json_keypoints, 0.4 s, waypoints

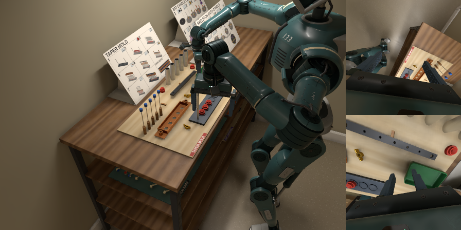R 491 -229 949, -1 0 -100, 28 -96 0, 44. L 350 349 1158, 0 0 -100, 100 -7 0, 110. Base. Camera 281 1065 1742, 21 -73 -65, -97 -23 -5
{"right": {"points": [492.1, -229.0, 1069.5, 482.1, -198.1, 949.6, 499.8, -259.4, 949.3]}, "left": {"points": [349.8, 349.5, 1277.6, 414.6, 345.1, 1157.5, 284.9, 353.9, 1157.6]}, "base": [0.0, 0.0, 0.000]}

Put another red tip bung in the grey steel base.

{"right": {"points": [541.7, -353.9, 1052.1, 547.9, -322.2, 932.2, 536.4, -384.9, 932.0]}, "left": {"points": [350.0, 349.4, 1277.6, 414.8, 345.0, 1157.6, 285.1, 353.8, 1157.6]}, "base": [-0.1, 0.0, 0.000]}
